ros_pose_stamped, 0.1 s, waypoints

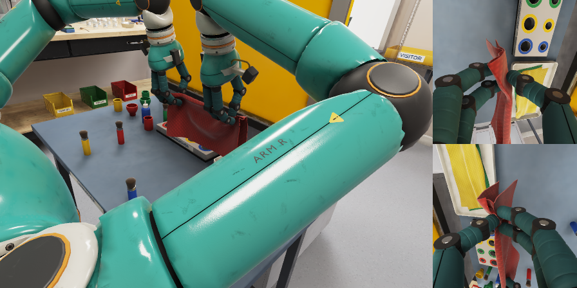R 490 -48 230, 26 -1 -97, -97 1 -26, 0, tips 0 -16 144, 12 -2 146, -12 -1 144. L 499 128 214, 25 0 -97, 97 0 25, 1, tips 0 11 144, 12 -13 145, -12 -2 146. Base. Camera 79 -383 470, 65 57 -50, 68 -73 7
right_pose: {position: {x: 0.4896, y: -0.0483, z: 0.2304}, orientation: {x: -0.698, y: 0.704, z: -0.095, w: 0.089}}
right_gripper: {position: 0.0000}
right_thumb: {thumb_x: 0.0000, thumb_y: -0.0156, thumb_z: 0.1444}
right_index: {index_x: 0.0115, index_y: -0.0015, index_z: 0.1461}
right_middle: {middle_x: -0.0115, middle_y: -0.0012, middle_z: 0.1443}
left_pose: {position: {x: 0.4985, y: 0.1281, z: 0.2139}, orientation: {x: 0.701, y: 0.702, z: 0.088, w: 0.091}}
left_gripper: {position: 0.0012}
left_thumb: {thumb_x: 0.0000, thumb_y: 0.0105, thumb_z: 0.1445}
left_index: {index_x: 0.0115, index_y: -0.0132, index_z: 0.1449}
left_middle: {middle_x: -0.0115, middle_y: -0.0023, middle_z: 0.1458}
base: {forward: 0.0000, left: 0.0000, turn_left: 0.000}

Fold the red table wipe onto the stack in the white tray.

right_pose: {position: {x: 0.4896, y: -0.0479, z: 0.2304}, orientation: {x: -0.697, y: 0.706, z: -0.087, w: 0.087}}
right_gripper: {position: 0.0008}
right_thumb: {thumb_x: 0.0000, thumb_y: -0.0125, thumb_z: 0.1430}
right_index: {index_x: 0.0115, index_y: -0.0057, index_z: 0.1442}
right_middle: {middle_x: -0.0115, middle_y: -0.0018, middle_z: 0.1436}
left_pose: {position: {x: 0.4987, y: 0.1290, z: 0.2139}, orientation: {x: 0.701, y: 0.702, z: 0.088, w: 0.091}}
left_gripper: {position: 0.0000}
left_thumb: {thumb_x: 0.0000, thumb_y: 0.0056, thumb_z: 0.1424}
left_index: {index_x: 0.0115, index_y: -0.0130, index_z: 0.1448}
left_middle: {middle_x: -0.0115, middle_y: 0.0016, middle_z: 0.1435}
base: {forward: 0.0000, left: -0.0223, turn_left: 0.000}
